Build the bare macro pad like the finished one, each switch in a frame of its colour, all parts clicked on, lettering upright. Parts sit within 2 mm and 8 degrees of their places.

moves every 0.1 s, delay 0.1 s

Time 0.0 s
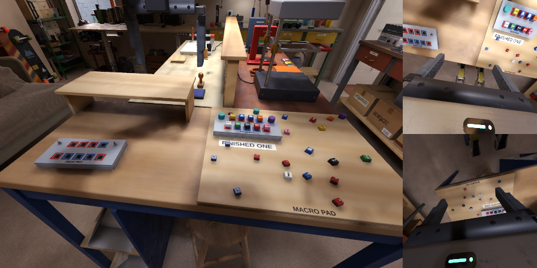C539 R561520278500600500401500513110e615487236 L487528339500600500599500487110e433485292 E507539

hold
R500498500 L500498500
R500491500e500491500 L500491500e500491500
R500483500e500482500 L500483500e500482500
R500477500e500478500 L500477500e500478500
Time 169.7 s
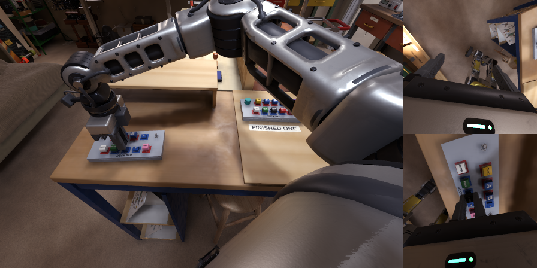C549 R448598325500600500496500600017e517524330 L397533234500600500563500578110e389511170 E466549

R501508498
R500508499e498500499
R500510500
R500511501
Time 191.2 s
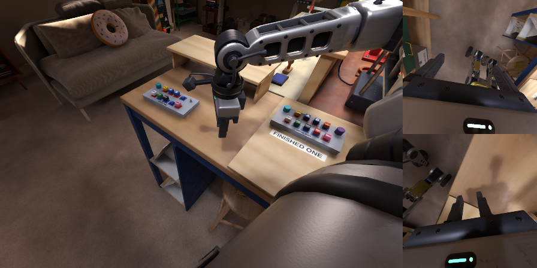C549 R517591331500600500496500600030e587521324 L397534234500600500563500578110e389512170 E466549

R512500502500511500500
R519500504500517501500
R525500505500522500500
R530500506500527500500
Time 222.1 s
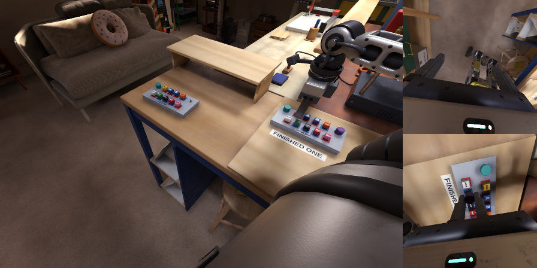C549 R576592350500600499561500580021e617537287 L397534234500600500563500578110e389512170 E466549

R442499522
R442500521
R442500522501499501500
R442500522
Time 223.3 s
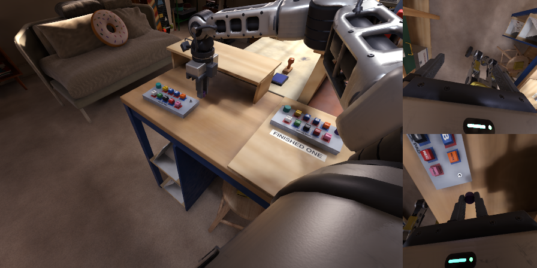C549 R502594378500600500558500581021e561524335 L397534234500600500563500578110e389512170 E466549

R478510508500499500500
R490506504
hold
hold
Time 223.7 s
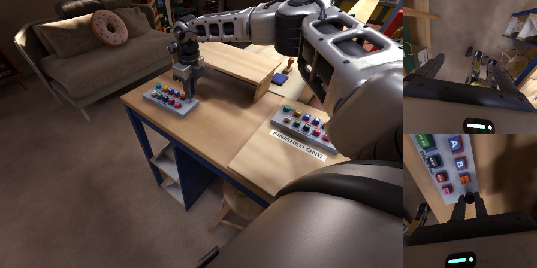C549 R493597381500600500557500582021e548527337 L397534234500600500563500578110e389512170 E466549

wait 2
R500501499
R500502497
R500503498
R500504500
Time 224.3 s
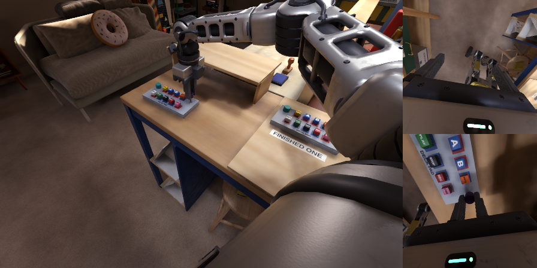C549 R493598381500600500557500582021e548527337 L397534234500600500563500578110e389512170 E466549

R500505500
R500506500
R500508500
R500509500
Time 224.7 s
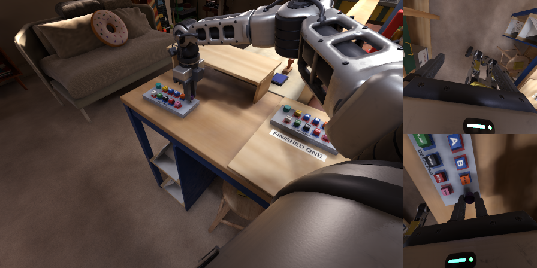C549 R493600380500600500557500582021e548528337 L397534234500600500563500578110e389512170 E466549

R500513500
R501518500
R501522500
R500515500
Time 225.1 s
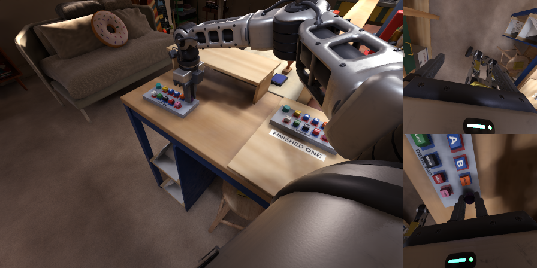C548 R493603381500600500557500582021e548530337 L397534234500600500563500578110e389512170 E466549

R501515500
hold
R501510500
R501504500
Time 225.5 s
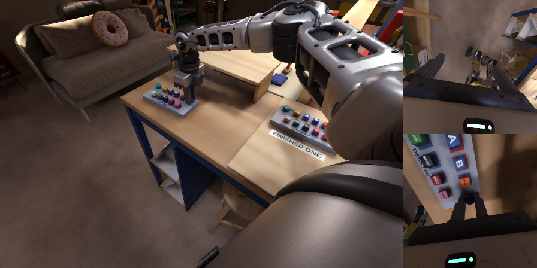C548 R493603381499600500558500582021e548530338 L397534234500600500563500578110e389512171 E466549

R501501500
R501499500
hold
hold
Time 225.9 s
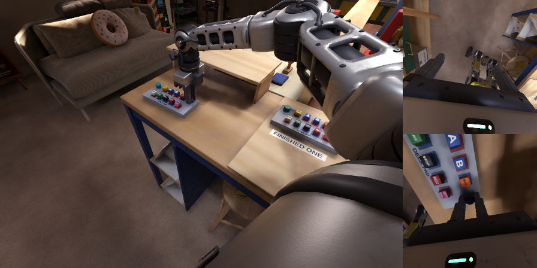C549 R493603380500600500557500582021e548530337 L397534234500600500563500578110e389512170 E466549

R500499500500500500510
R500499500500500500509
R500499500
hold
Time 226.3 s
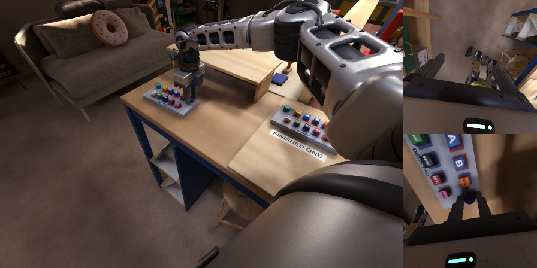C549 R493603380500600500557500582030e548529337 L397534234500600500563500578110e389512170 E466549

R500494500
R500484500
R500474500500500500540
R501467499500500500540
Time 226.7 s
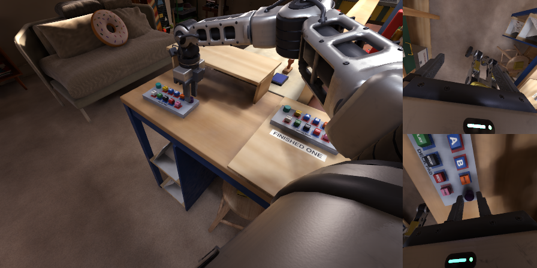C549 R494598380500600500557500582030e549528337 L397534234500600500563500578110e389512170 E466549

R504460496500500500540
R509452493500500500540
R517451488500500500535
R525456481
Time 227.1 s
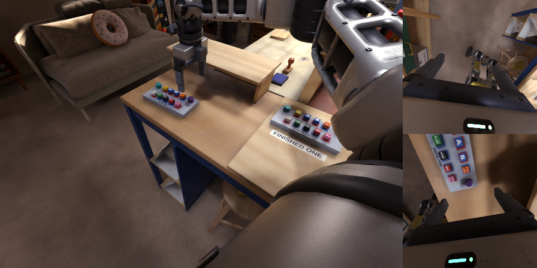C549 R496580378499600501557500582110e554520336 L397534234500600500563500578110e389512170 E466549

R532470476e539486490
R536487474499500499500e541494488
R533498476e537501488
R525501482
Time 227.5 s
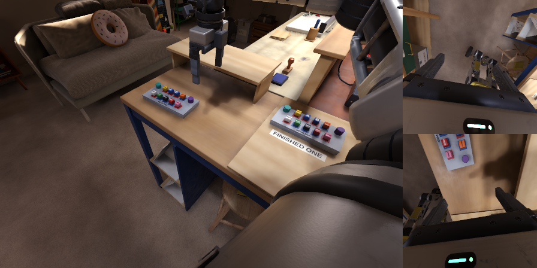C549 R510569368500600500557500582110e570515332 L397534234500600500563500578110e389512170 E466549

R515501489
R506501495
hold
hold
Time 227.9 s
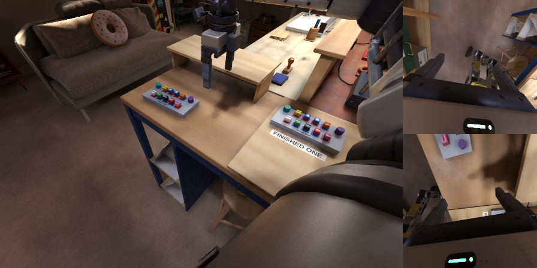C549 R515569364500600500557500582110e578516328 L397534234500600500563500578110e389512170 E466549

hold
hold
hold
hold
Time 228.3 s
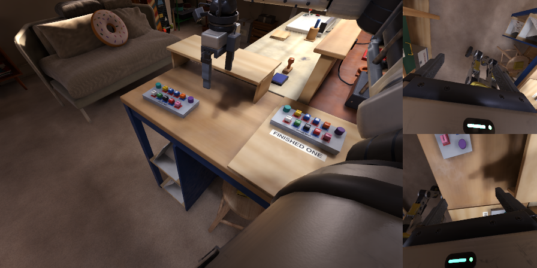C549 R515569364500600500557500582110e578516328 L397534234500600500563500578110e389512170 E466549

hold
hold
hold
hold
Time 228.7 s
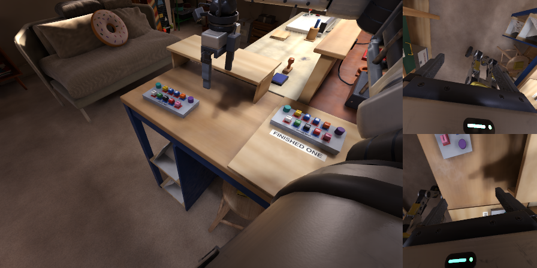C549 R515569364500600500557500582110e578516328 L397534234500600500563500578110e389512170 E466549

done
